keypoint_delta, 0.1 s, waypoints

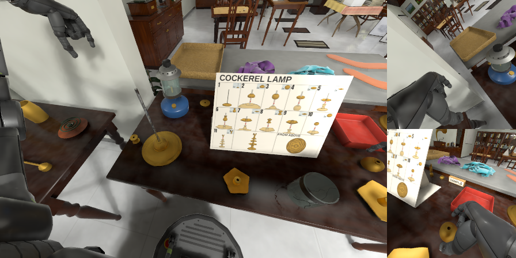R 636 442 191, -50 86 -2, -5 0 100, 47, tips 15 4 124, 15 89 126, 6 44 74, -10 41 66, -21 39 59. L -372 152 475, 0 100 0, -21 0 -98, 44, tips 15 -6 125, 15 -88 126, 6 -44 74, -10 -40 66, -22 -39 60. Base. Camera 496, -3 78 62, 100 4 0

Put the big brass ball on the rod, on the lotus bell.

R500527500500500505501500496t500500500i500501500m500500500r500500500l500500499 L499500500502500504501500496t500500500i500500500m500500500r500501500l500500500 B500501500
